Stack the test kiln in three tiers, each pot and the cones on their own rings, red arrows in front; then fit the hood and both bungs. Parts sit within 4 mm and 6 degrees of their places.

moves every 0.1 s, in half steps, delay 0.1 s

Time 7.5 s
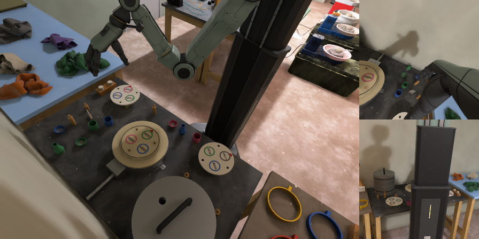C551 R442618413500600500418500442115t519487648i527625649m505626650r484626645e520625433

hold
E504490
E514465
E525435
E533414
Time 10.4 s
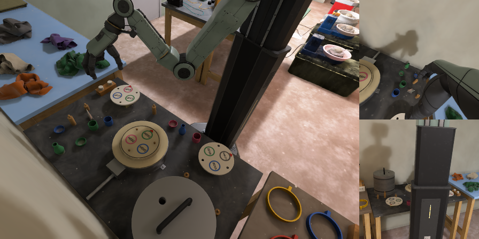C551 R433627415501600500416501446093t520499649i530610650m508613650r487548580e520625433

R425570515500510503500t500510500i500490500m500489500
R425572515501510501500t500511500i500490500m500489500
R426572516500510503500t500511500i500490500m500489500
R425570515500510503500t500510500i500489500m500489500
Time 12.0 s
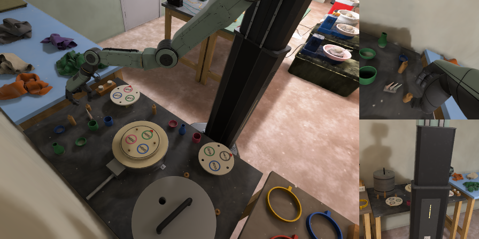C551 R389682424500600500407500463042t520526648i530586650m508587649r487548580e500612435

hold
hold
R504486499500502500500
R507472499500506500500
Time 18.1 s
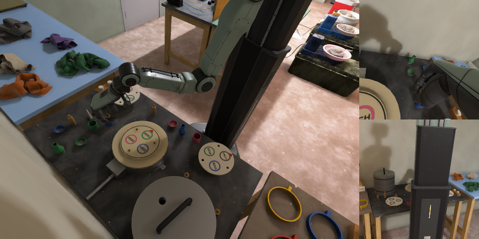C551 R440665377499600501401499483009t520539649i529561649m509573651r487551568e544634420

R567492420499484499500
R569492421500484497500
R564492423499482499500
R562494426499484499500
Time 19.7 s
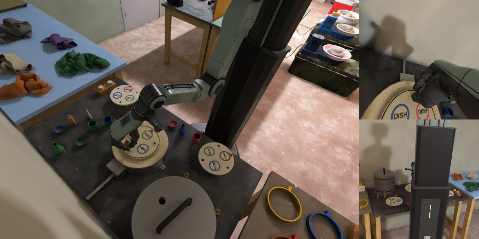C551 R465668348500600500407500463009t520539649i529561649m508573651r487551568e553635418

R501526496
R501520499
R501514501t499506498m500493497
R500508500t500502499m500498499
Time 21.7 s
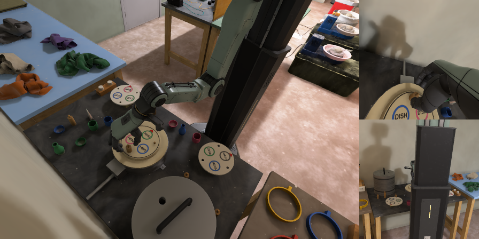C551 R467659347499600500407499462042t519526649i530587650m508587650r487548580e552635416

R557474484501492499500
R578498477500492500500
R591516473500490500500
R595524471501488499500
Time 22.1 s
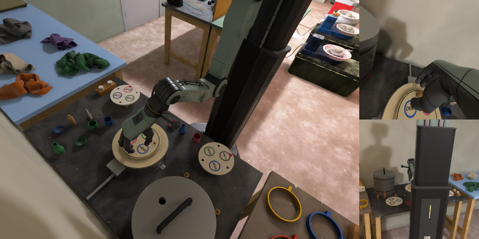C551 R483657342499600500410499456042t519526649i530587650m508587650r487549580e558636419

R596528470500488497500
R596530470499488499500
R596530470499488499500
R598530471500488497500
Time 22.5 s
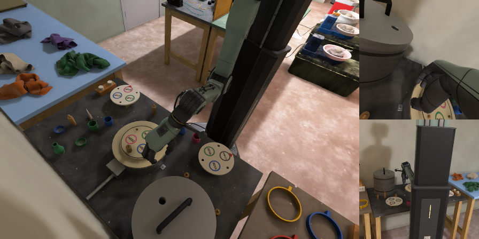C551 R505664335499600500415499448042t519526649i530587650m508587650r487549580e565637426

R595532471500488497500
R592532471499490499500
R575540477499492499500
R554552484499492499500
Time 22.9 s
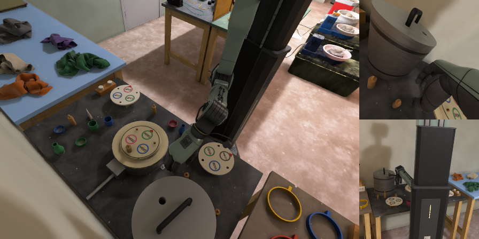C551 R525671329499600500419499442042t519526649i530587650m508587650r487549580e568637430

R533552490
R516544496
R504528499
R500512500
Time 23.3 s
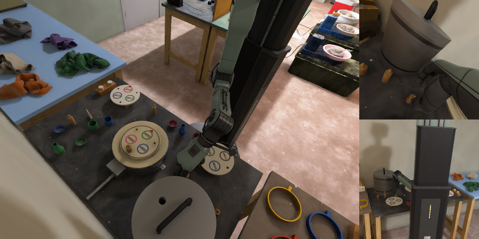C551 R529681328500600500420500440042t519526649i530587650m508587650r487549580e568637432

R499502501500500500500
hold
R499498499
hold
hold
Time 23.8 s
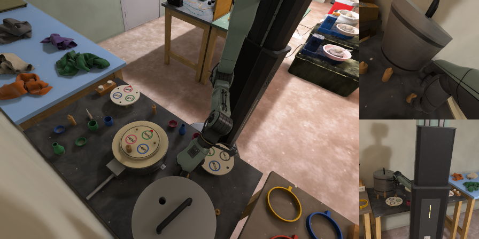C551 R529681328500600500420500440042t519526649i530587650m508587650r487549580e568637432

hold
R501514501t500504500i500497500m500497500
R500530503t500503500i500499500m500499500
R500542503t501506499i500498500m500497499r500500498
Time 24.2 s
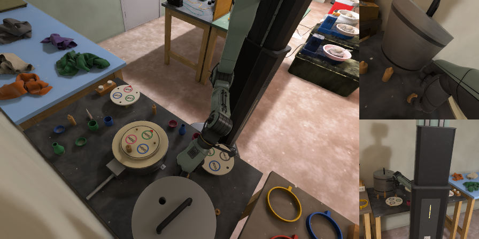C551 R529684328500600500420500440038t519528649i530585650m508585650r487549580e568637433

R500546500t500501500i500498500m500498500r500499500
R500538500t500501500i500499500m500499500r500499500
R500526500t500505500i500498500m500498500r500500498
R500514500t500502500i500498500m500498500r500501500
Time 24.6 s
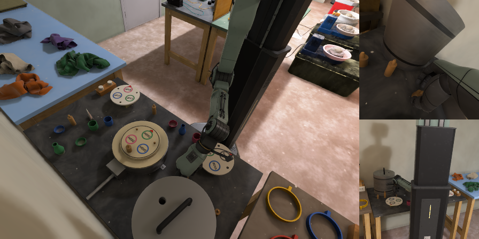C551 R529693328500600500420500440033t520531649i530584650m508583650r487548579e568637434

Rt500504500i500496500m500496500
R500500500t500503500i500496500m500496500
Rt500504500i500496500m500496500r500500501
Rt500503500i500496500m500496500
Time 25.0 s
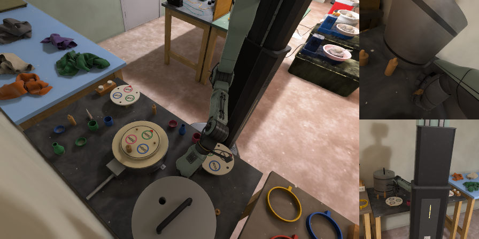C551 R529693328500600500420500440024t520536649i530579650m508578649r487549580e568637434

Rt500503500i500496500m500496500
Rt500503500i500496500m500496500
Rt499504500i500496500m500495500
Rt499499500i500496500m500501500
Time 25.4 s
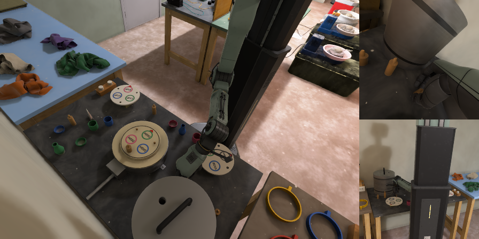C551 R529693328500600500420500440017t520538649i530574650m508575650r487549580e568637434

Ri500495500
Ri500495500
Ri500495500
Ri500495500
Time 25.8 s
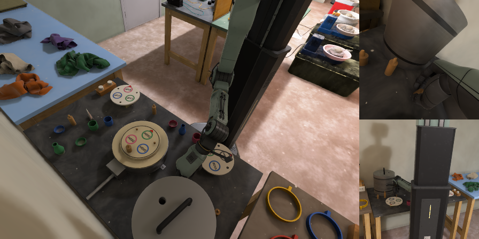C551 R529693328500600500420500440016t519537649i530568650m508576650r487549580e568637434

Ri500495500
Rt500502500i500499500m500499500
Rt501507499i500499499m500497499r500500498
Rt500503500i500498500m500497500r500499500
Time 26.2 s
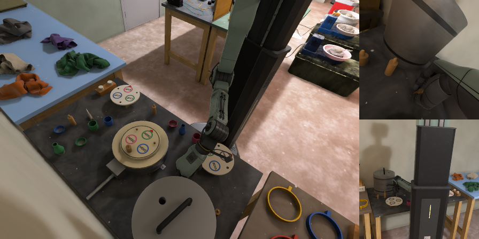C551 R529693328500600500420500440012t520539649i530564650m508576650r487549579e568637434

Ri500499500m500499500
Rt500504499i500498499m500497499r500500499
R500498500t501509497i499497498m500496498r500500496
R500484500t501510497i499497499m500495498
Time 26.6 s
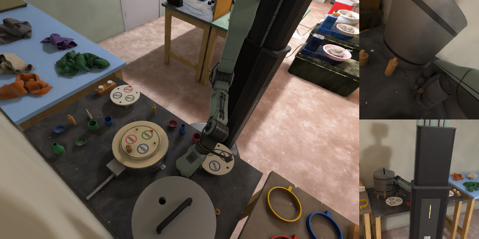C551 R529693328500600500420500440009t520540648i530561649m508576650r487548578e568637434

R497466503i499497500m499494498r500500496
R491444508t499507498i500498500r500500497
R480428517501504499500m499493497r500500497
R463426531501508499500r500501497
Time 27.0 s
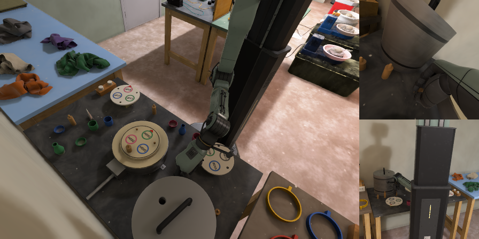C551 R527681330500600500419500441007t521542648i530558649m508576650r487548573e569637434

R447434541500510500500
R436450552500512500500r500501497
R429462559501514501500
R426468559501516501500r500501498
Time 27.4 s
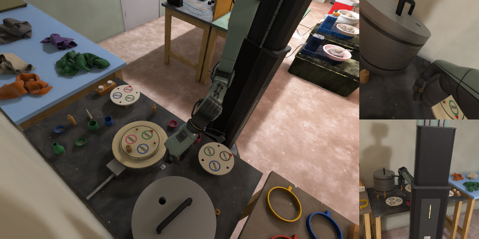C551 R513669341500600499414500449006t521542648i530558648m508576650r487549570e570637436

R426470559501516501500
R427472557501514501500t498507498r500502499
R433476555501514501500
R446482542501512501500
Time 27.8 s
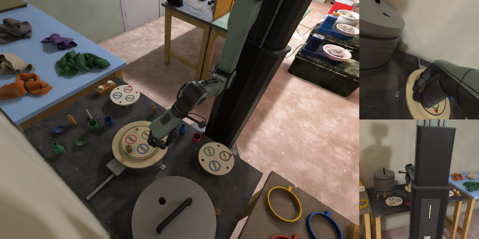C551 R498663354500600499409500458006t520542648i530558648m507576650r487551568e571637435

R460492531501508501500
R476506518501506501500
R489518508
R497514503
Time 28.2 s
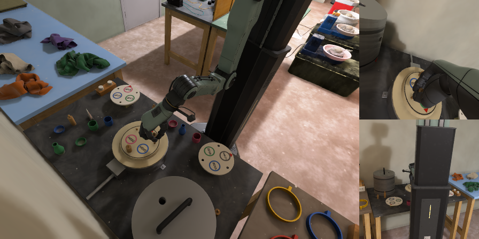C551 R492664358500600500407500463006t520542648i530558648m507576650r487551568e571637434

hold
hold
hold
hold
R503510500
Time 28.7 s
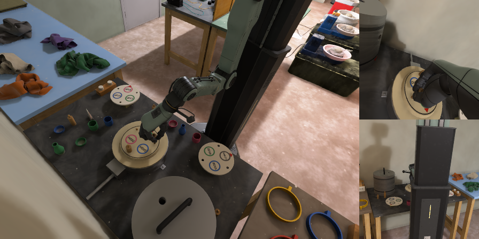C551 R492665358500600500407500463006t520542648i530558648m507576650r487551568e571637435

R503522500
R501526501
R500524500
R500518500
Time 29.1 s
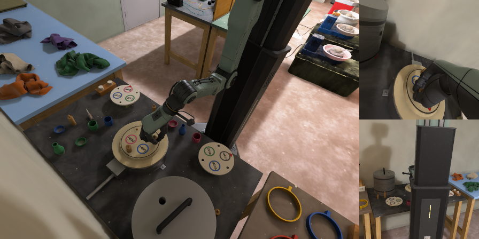C551 R492670358500600500407500463006t520542648i530558648m507576650r487551568e572637436

R500512500t498505499m500494498r500500499
R500508500t499502500m500498500r500500499
Rt501500500m500501500r500500501
Rt501500500i500501500r500500501
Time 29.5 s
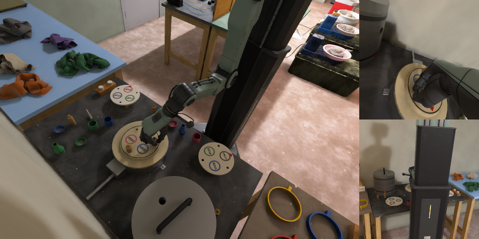C551 R492672358500600500407500463008t519541649i530558648m508577650r487551568e572637437

Rt500499499i500502500m500501499
hold
Rt500497500i500504500m500503500
Rt500493500i501510501m500506500r500499503
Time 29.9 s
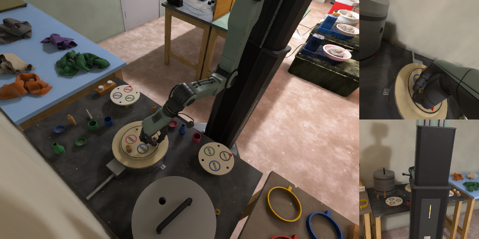C551 R492672358500600500407500463012t520539648i530561648m508578650r487551568e572637437

Rt500490501i500514501m500509500r500499506
Rt500493500i501516501m500506500r500499506
Rt500497500i500513501m500502500r500499506
R500498500t500501500i501506501m501498500r500498505
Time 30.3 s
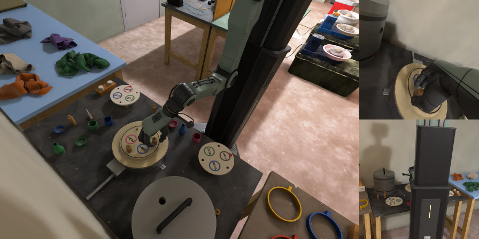C551 R492672358500600500407500463033t520530648i530579650m508586650r487550575e572637437

R500484500t500497500i500506500m501501500
R500466500t500494500i500507500m500505500r500499502
R497446500t500490500i500510500m500509500
R492434500t500489500i500510500m500511500r500500501
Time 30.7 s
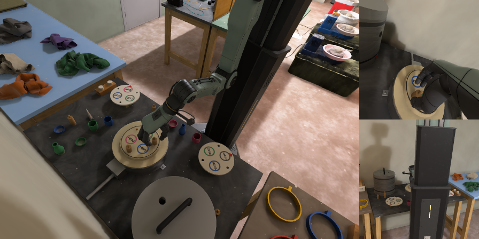C551 R492664358500600500407500463046t520525648i531588650m508591650r487548579e571637435

R476438501500502500500t500489500i500511500m500511500
R462454504501504499500t500492500m500507500
R443476505501504499500m500502500
R425494506500506500500m500499500
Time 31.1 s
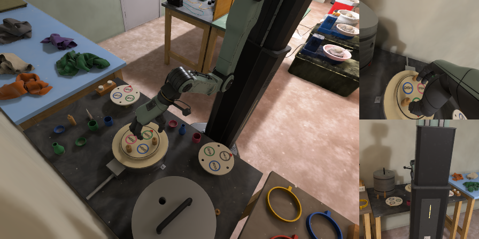C551 R484654359500600500406500465067t520514648i531598650m508601650r487548580e564637427

R414510506500508500500
R407520508500508500500m500499500
R405526509501508501500
R404526508500508503500
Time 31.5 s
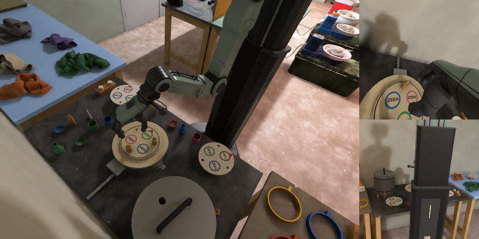C551 R463658361501600501405501470067t520513648i531599650m508600650r487548580e553636420

R404526508500508503500
R405524509500508503500
R407524508500508503500
R405526506500508503500
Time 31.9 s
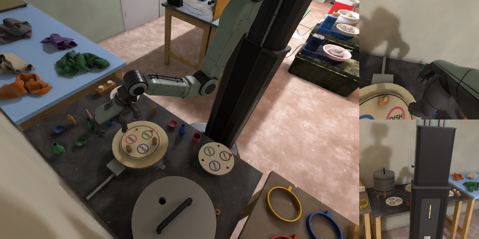C551 R442664363501600501403501476067t520513648i531599650m508600650r487548580e540632415

R404526508500508503500
R405526509499508501500
R404526508499508501500
R407524508500508503500
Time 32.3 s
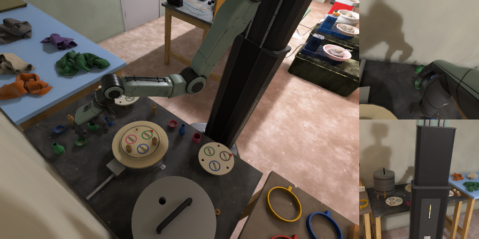C551 R420669365502600500402502482067t520513648i531599650m508600650r487548580e525625411

R414526506500508503500
R424532505500508503500
R443544502
R463552502500504503500
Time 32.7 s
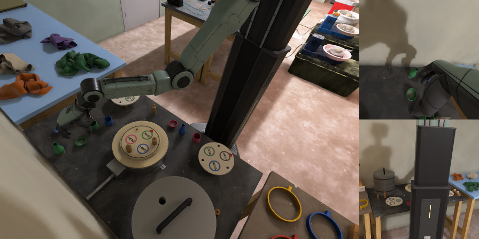C551 R403677366502600501401502487067t520513648i531599650m508600650r487548580e511617407

R482546501
R496534499
R501518499
hold
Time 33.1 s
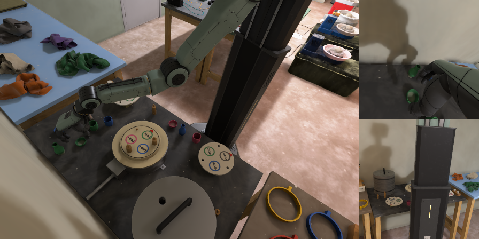C551 R401684366501600500401501488067t520513648i531599650m508600650r487548580e508615407

R501502499
hold
hold
hold
R500512500t500504500i500497500m500497500
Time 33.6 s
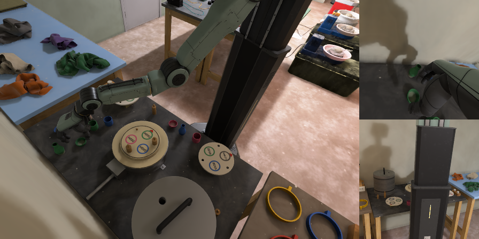C551 R401685366500600500401500488067t520513648i531599650m508600650r487548580e509615407

R499526501i500498500m500498500
R499538501t500508500i500497500m500497500r500500497
R500542500499500501500t500501500i500499500r500501500
R500536500t500502500i500498500m500498500r500501500
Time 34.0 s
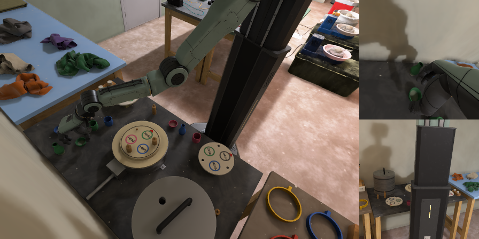C551 R401691366501600500401501488059t520519648i531596650m508597650r487548578e507613406

R500522500r500500502
R500510500t500504500i500495500m500495500
R501506501t500504500i500495500m500495500
R500502500t500504500i500495500m500495500
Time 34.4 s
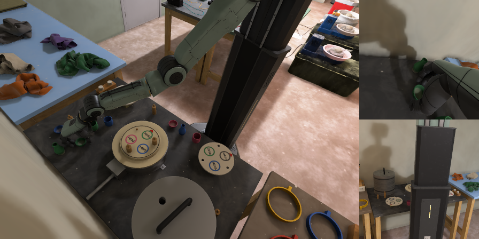C551 R401696366500600500401500488053t520521648i531592650m508593650r487549580e506612406

Rt500503500i500495500m500495500
Rt500503500i500495500m500495500
Rt500503500i500495500m500495500
Rt500503500i500495500m500495500
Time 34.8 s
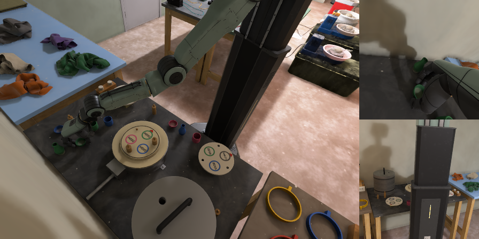C551 R401696366500600500401500488043t520525648i531586650m508586650r487548580e506612406

Rt500504500i500495500m500495500
Rt500499500i500495500m500501500
Ri500495500m500501500
Ri500495500
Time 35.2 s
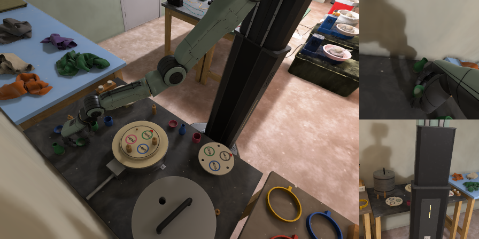C551 R401696366500600500401500488039t520525649i531580650m508585650r487548580e506612406

Ri500495500
Ri500497500
Rt500506499i500499499m500497499r500500499
Rr500500497
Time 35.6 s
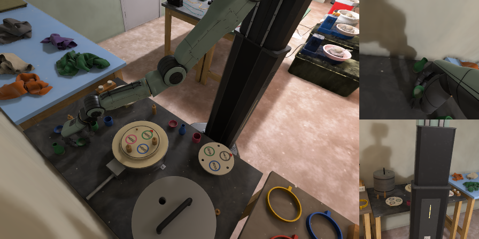C551 R401696366500600500401500488037t520524649i531576650m508585650r487549580e506612406

Ri500498499r500500496
Rr500500496
R500496500t500506499i499496499m500497499r500500497
R501482501r500500497
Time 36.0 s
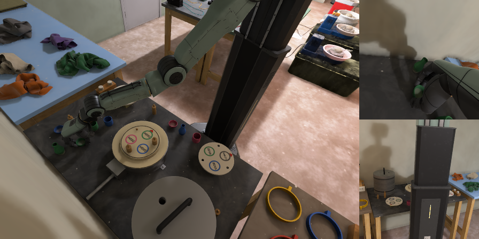C551 R401695366500600500401500488035t520526648i531576650m508584650r487549575e506612406

R503466500r500501497
R511448500500498500500t501505500i500497500
R523434500500496500500
R538438502501492499500t501506499r500501498
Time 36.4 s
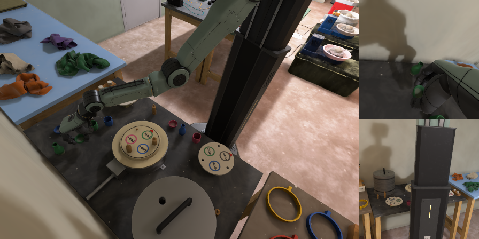C551 R403685366499600500401499487035t520526649i531576650m508584650r487550572e512617408

R551448500501490499500t500507499i499497499m500497499
R564458502500488500500t500508499i499496499m500496499r500501498
R578468502500486500500r500501498
R590476504500484497500r500501498
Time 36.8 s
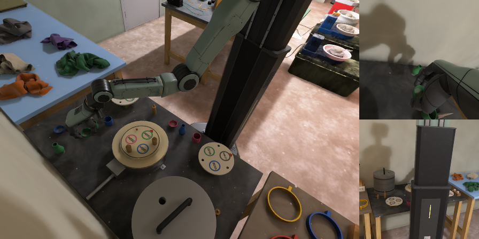C551 R417675367499600500403499478035t520526649i531576650m508584650r487551569e525626412

R598478505500482497500
R599478504500480497500
R600480502500480497500
R600480505501480499500
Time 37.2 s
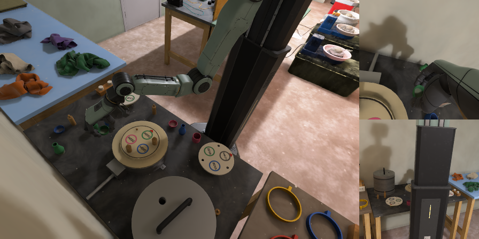C551 R439669368499600500407499464035t520526649i531576650m508584650r487552568e542633419

R600480505501482499500
R600480502500482497500
R599480504500480497500
R598480505500480497500
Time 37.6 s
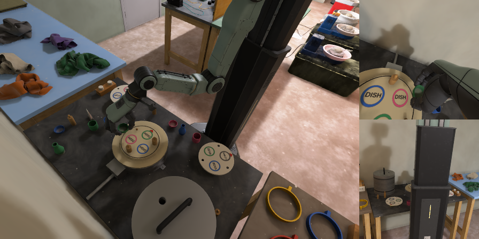C551 R461664369498600500413499451035t520526649i531576650m508584650r487552568e557637426

R590482504500484497500
R579490504500486497500
R561504502500488497500
R540518500500492497500
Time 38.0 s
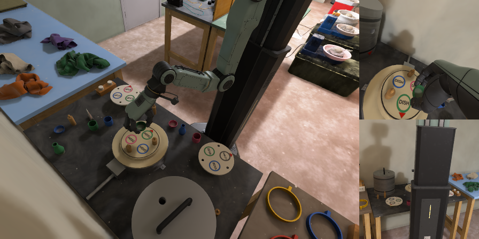C551 R479662369499600500419499442035t520526649i531576650m508584650r487552568e569637432

R520528500t501506499i499497499m500497500
R508528500501498499500t501505499m500498500
Rr500499501
R500504500r500499502
